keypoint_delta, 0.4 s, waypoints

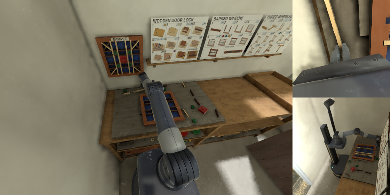R 2 726 781, 14 94 31, 28 26 -92, 10. Base. Head -8 48. Camera 769, 0 74 67, 100 0 0

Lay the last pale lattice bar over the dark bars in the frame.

R500473497501503489495498507 B500500500
